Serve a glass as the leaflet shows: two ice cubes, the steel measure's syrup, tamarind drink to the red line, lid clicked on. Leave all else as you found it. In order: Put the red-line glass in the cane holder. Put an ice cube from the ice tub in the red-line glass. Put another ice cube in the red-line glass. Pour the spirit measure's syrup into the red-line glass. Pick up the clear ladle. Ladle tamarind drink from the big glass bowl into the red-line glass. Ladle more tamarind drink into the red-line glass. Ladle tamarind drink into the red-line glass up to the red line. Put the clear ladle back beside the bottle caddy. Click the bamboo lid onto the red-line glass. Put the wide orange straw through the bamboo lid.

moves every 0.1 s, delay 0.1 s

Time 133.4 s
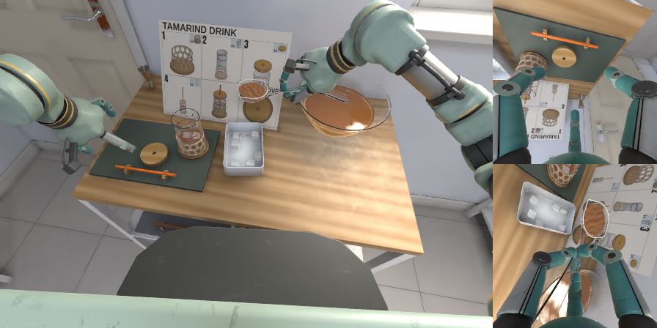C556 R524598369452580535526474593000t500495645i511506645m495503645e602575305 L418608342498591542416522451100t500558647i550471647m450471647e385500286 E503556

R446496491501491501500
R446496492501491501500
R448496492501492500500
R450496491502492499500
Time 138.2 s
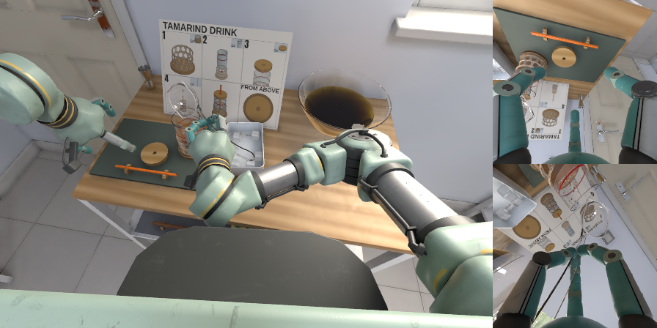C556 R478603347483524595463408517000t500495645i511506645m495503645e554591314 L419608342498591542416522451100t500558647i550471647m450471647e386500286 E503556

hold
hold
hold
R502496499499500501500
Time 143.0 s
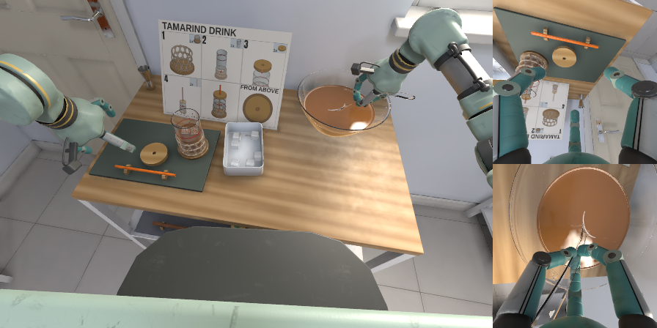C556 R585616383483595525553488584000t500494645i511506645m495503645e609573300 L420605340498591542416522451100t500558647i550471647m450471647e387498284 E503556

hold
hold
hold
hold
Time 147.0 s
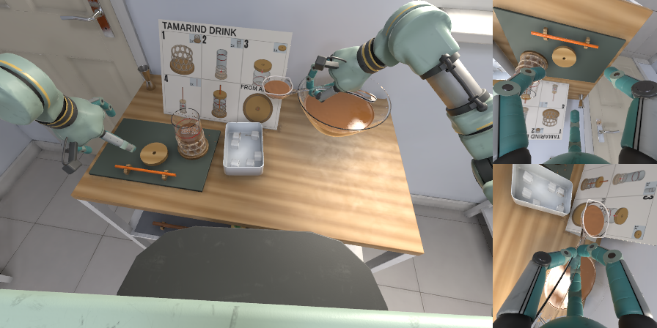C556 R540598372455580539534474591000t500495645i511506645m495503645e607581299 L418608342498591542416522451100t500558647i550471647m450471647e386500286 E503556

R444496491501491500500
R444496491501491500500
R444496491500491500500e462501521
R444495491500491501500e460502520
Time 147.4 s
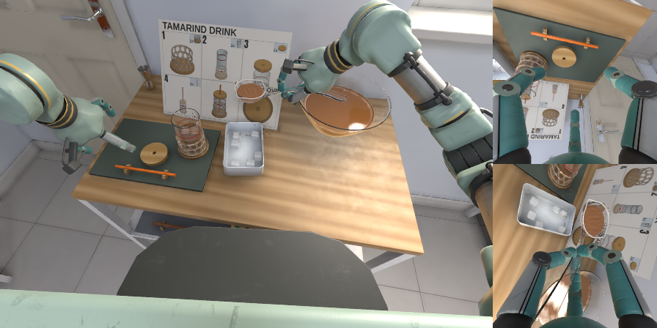C556 R522598369452580535525474593000t500495645i511506645m495503645e598581306 L418608342498591542416522451100t500558647i550471647m450471647e386500286 E503556

R444496491500491501500e458502519
R446496492501491500500e459500517
R447496492502492500500e459500515
R452496491504492499500
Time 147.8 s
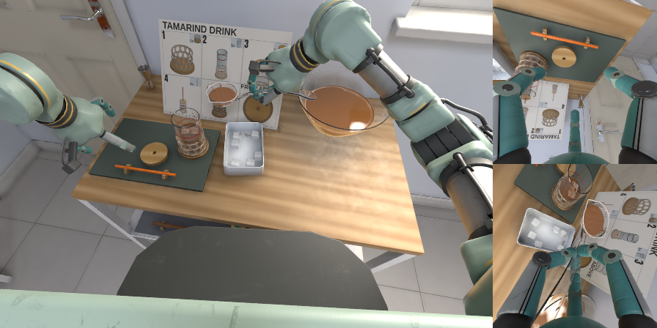C556 R504597367448580530515474595000t500495645i511506645m495503645e586581312 L418608342498591542416522451100t500558647i550471647m450471647e386500286 E503556

R458497490506494498500
R467498490509495496500
R475499489511497494500
R484499489514498493500
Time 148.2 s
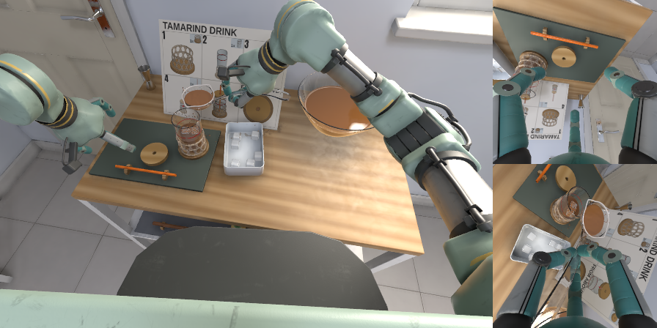C556 R490597365448580530507469595000t500495645i511506645m495503645e576581315 L418608342498591542416522451100t500558647i550471647m450471647e386500286 E503556

R489500489515499493500
R493500490516499493500
R495500490515499493500
R496500490515500493500
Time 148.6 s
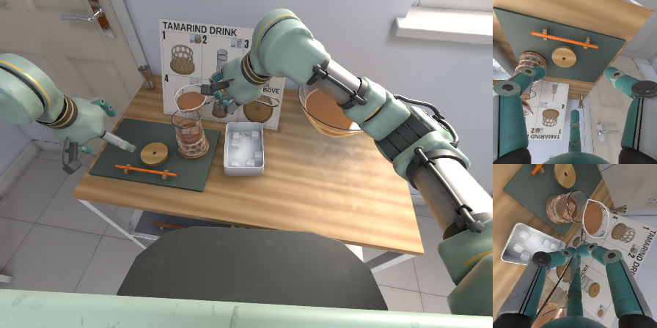C556 R486597362454579541503455589000t500495645i511506645m495503645e572581316 L418608342498591542416522451100t500558647i550471647m450471647e386500286 E503556

R497500490514500493500
R497501491513500493500
R497500491513500493500
R497501491513500494500
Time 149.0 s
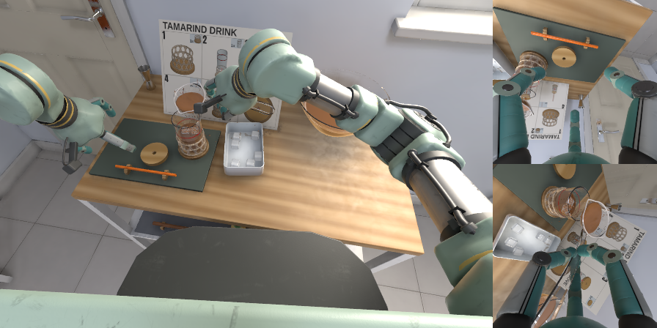C556 R484598360460575553498442581000t500495645i511506645m495503645e571582316 L418608342498591542416522451100t500558647i550471647m450471647e386500286 E503556

R497501491513500494500
R497501491513500494500
R497501491513500494500
R497501491513500493500
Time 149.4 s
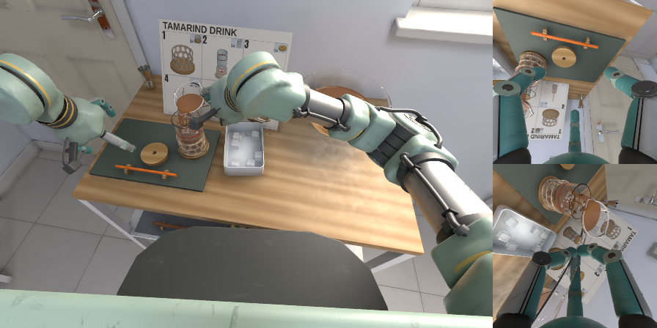C556 R483598358465570563493431572000t500495645i511506645m495503645e568584316 L418608342498591542416522451100t500558647i550471647m450471647e386500286 E503556

R497502491513500493500
R497502490513500493500
R496502490514500493500
R496502489515500493500
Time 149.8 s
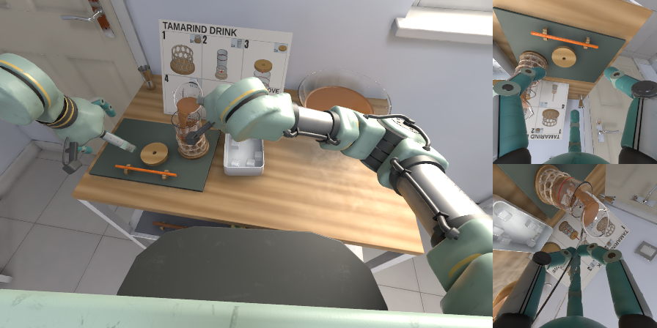C556 R482599356471563572488423562000t500495645i511506645m495503645e565586316 L418608342498591542416522451100t500558647i550471647m450471647e386500286 E503556

R496502488516500492500
R496502488517500492500
R495503487517500491500
R495503487518500491500
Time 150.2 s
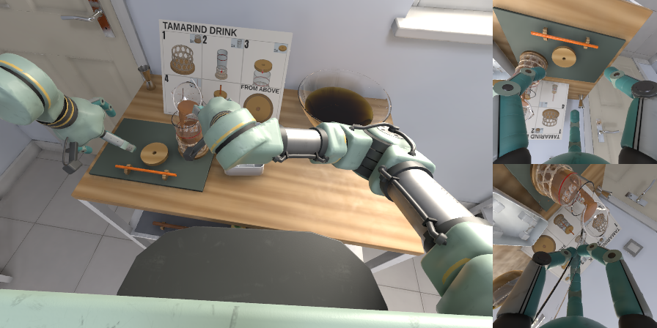C556 R481600353475552582481415549000t500495645i511506645m495503645e562590314 L418608342498591542416522451100t500558647i550471647m450471647e386500286 E503556

R495504487518500490500
R495504487518500491500
R495504488517500491500e488507497
R496503490515500493500e490504498
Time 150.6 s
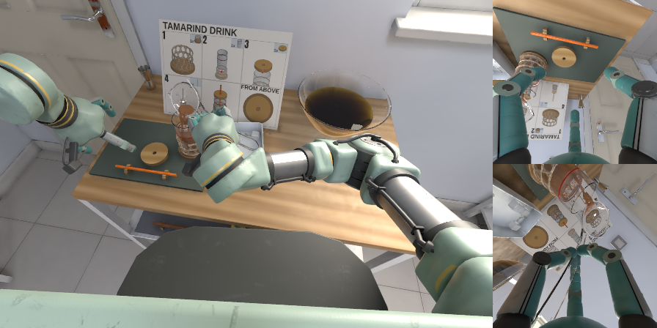C556 R479601350480538590472410532000t500495645i511506645m495503645e557594312 L419608342498591542416522451100t500558647i550471647m450471647e386500286 E503556

R497502492512500494500e492501499
R499501494508500496500e495500500
R500501496505500498500
R501500497503500499500
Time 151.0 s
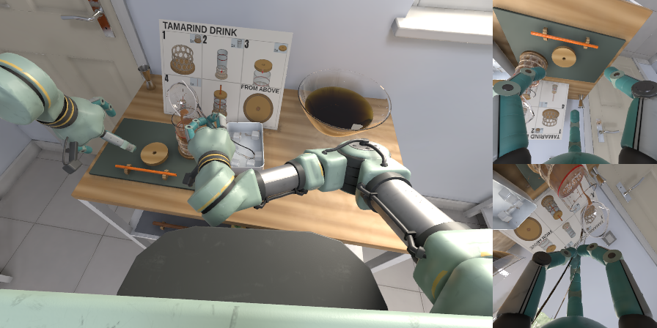C556 R478602348482526595465408519000t500495645i511506645m495503645e555596311 L419608342498591542416522451100t500558647i550471647m450471647e386500286 E503556

hold
hold
hold
hold
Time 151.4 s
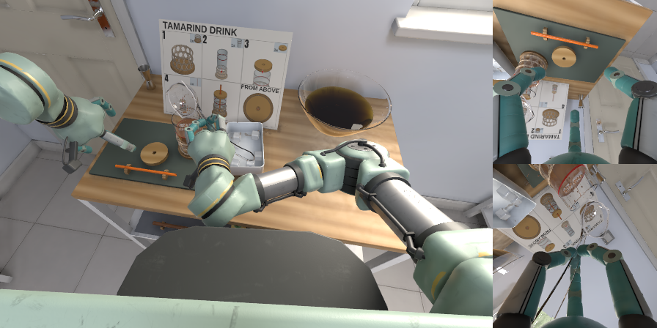C556 R478602347483524596464408517000t500495645i511506645m495503645e554596311 L419608342498591542416522451100t500558647i550471647m450471647e386500286 E503556

hold
hold
hold
hold
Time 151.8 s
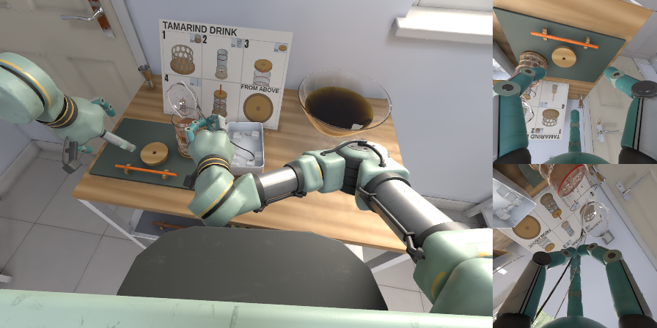C556 R478602347483524596464408517000t500495645i511506645m495503645e554596311 L419608342498591542416522451100t500558647i550471647m450471647e386500286 E503556

hold
hold
hold
R503497500499500501500
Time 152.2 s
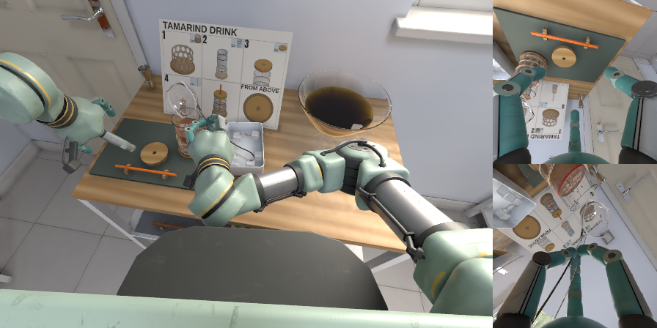C556 R478602347483524596464408517000t500495645i511506645m495503645e554596311 L419608342498591542416522451100t500558647i550471647m450471647e386500286 E503556

R504495501496500502500
R507490503492500505500
R510486504487500507500
R513483506483501509500e513491504
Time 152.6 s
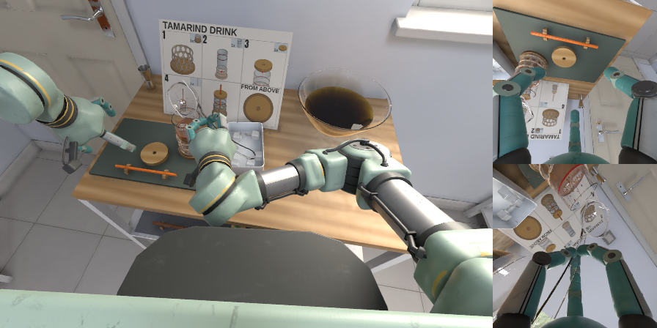C556 R478602348482527595465408520000t500495645i511506645m495503645e555596312 L419608342498591542416522451100t500558647i550471647m450471647e386500286 E503556

R515481507480500511500
R520483505479499512500t500523483i470483476m529483473
R527487502479497513500t500520487i475486481m525485478
R540496494481495513500
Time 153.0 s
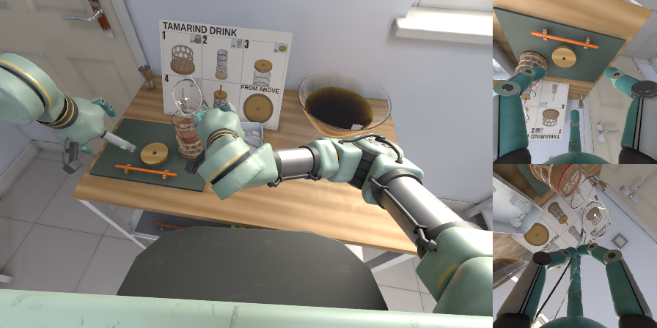C556 R483598350479543588475411538000t500495645i511506645m495503645e560593313 L419608342498591542416522451100t500558647i550471647m450471647e386500286 E503556

R552504487483492514500
R561514480485491514500t500520486
R565519476486489515500
R566525474487489515500
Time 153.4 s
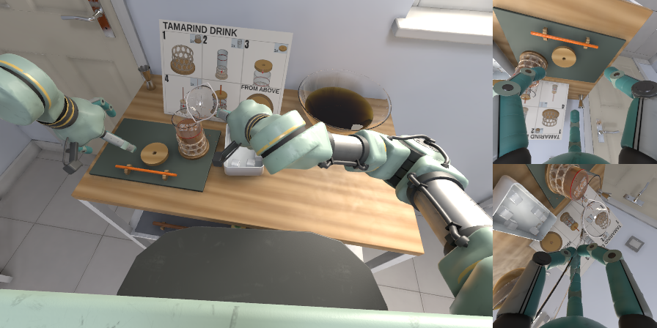C556 R496599347466556576484417554000t500494645i511506645m495503645e581592309 L419608342499591542416522451100t500558647i550471647m450471647e386500286 E503556

R565528474487488515500t500523484i471484477m528484474
R564531473487488515500t500526481i468482473m531482470
R562533473487488516500t500528478i466480469m534481465
R561534473487489516500
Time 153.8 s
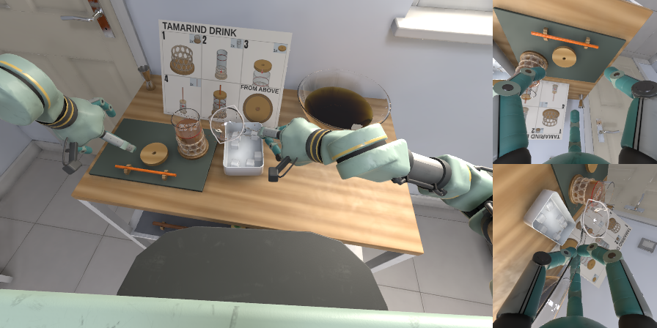C556 R517606337448560562490424565000t500495645i511506645m495503645e613591287 L420605340499591542416522451100t500558647i550471647m450471647e387498284 E503556

R559534474487489516500
R552529478489491514500
R544524482491492512500t500526481i468482472m532482469e532461463
R537521485493494510500t500523483i471483476m529483473e522467475
